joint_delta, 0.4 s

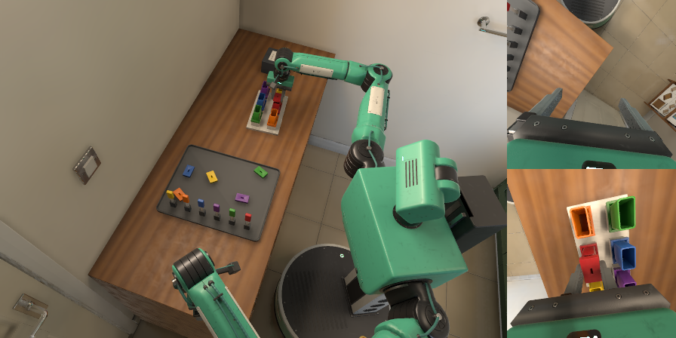R joints 87 116 -87 99 -88 90 -86, 266 -744 934, 0 1 -100, 94 -35 0, 31. L joints 109 28 -92 87 106 -97 59, 618 116 1091, 0 0 -100, 0 100 0, 110. Torso joints 572. Base. Camera 558 349 2052, -11 -54 -84, -99 11 6

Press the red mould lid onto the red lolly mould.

R494497527525460529521469 L499501500503499502501500 T502 B500500500
